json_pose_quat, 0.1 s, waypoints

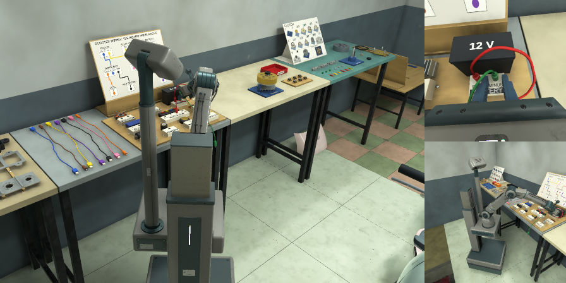R 774 88 906, 53 47 -70, 67 -74 0, 26. Base. Camera -1247 -33 1808, 86 -2 -50, 0 -100 4
{"arm": {"position": [0.774, 0.088, 0.906], "rotation": [0.136, -0.861, -0.332, -0.360], "gripper": 0.026}, "base": [0.000, 0.000, 0.000]}

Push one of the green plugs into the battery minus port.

{"arm": {"position": [0.765, 0.080, 0.927], "rotation": [0.134, -0.862, -0.332, -0.359]}}
